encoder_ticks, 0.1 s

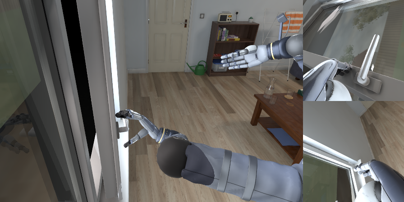R joints 114 56 -69 138 -114 93 -3, 469 -147 1483, 73 65 -22, 53 -74 -42, 96, tips 15 -12 123, 21 106 124, 4 106 125, -13 107 122, -28 104 102. L joints 92 21 -126 89 -9 -105 80, 689 222 1234, 58 80 -16, -60 28 -75, 96, tips 15 12 123, 21 -106 124, 4 -107 125, -12 -107 121, -28 -104 102. Torso joints 875. Camera 203 651 1739, 54 -67 -50, -77 -64 1
3346,2685,1260,3616,753,3101,2019,96,15,-12,123,21,106,124,4,106,125,-13,107,122,-28,104,102,3095,2290,617,3060,1941,855,2955,96,15,12,123,21,-106,124,4,-107,125,-12,-107,121,-28,-104,102,875

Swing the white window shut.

3337,2685,1262,3623,745,3102,2023,96,15,-12,123,21,106,124,4,106,125,-13,107,122,-28,104,102,3072,2320,636,3032,1896,889,2883,96,15,12,123,21,-106,124,4,-106,125,-12,-107,121,-28,-104,102,880
